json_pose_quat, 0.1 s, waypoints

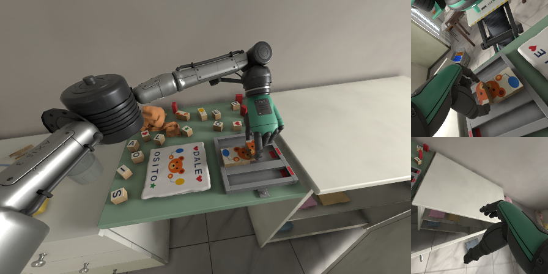R 353 -408 312, 0 0 -100, 100 0 0, 96, tips 15 -12 123, 21 106 124, 4 106 125, -13 107 122, -28 104 102. L 512 -14 56, 1 -1 -100, 93 37 0, 33, tips 15 -14 124, 15 -79 126, 7 -45 63, -10 -43 56, -22 -42 51. Base. Head 15 28. Camera 212 23 376, 68 22 -70, 24 -97 -7
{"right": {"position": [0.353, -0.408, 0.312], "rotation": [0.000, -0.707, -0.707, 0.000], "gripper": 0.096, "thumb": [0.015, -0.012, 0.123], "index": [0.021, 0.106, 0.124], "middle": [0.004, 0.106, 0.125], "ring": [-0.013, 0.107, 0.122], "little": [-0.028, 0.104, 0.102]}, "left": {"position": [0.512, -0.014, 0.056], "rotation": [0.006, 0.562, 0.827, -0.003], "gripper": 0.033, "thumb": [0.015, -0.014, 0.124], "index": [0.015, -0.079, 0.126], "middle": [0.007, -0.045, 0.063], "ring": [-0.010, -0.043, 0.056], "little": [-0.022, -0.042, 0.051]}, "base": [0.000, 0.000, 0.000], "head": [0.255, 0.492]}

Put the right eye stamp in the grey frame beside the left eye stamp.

{"left": {"position": [0.511, -0.014, 0.040], "gripper": 0.019, "thumb": [0.015, -0.030, 0.122], "index": [0.016, -0.063, 0.123], "ring": [-0.010, -0.044, 0.055], "little": [-0.021, -0.040, 0.052]}, "base": [0.000, -0.001, -0.001], "head": [0.248, 0.492]}
